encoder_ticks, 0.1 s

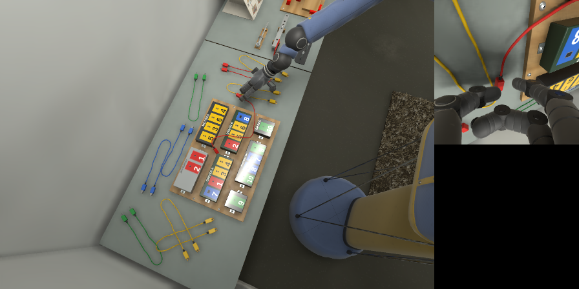R joints 52 55 -83 102 -28 -25 35, 794 -245 894, 50 32 -80, 10 90 42, 0, tips 0 -20 167, 15 18 178, -15 -26 119. Torso joints 939. Base. Camera 608 364 2005, 17 -27 -95, -92 -39 -5
2635,2670,1107,3204,1727,1761,2447,0,0,-20,167,15,18,178,-15,-26,119,939,0,0,2048

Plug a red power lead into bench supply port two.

2634,2657,1103,3188,1723,1751,2438,0,0,-20,167,15,18,178,-15,-25,118,939,0,0,2048
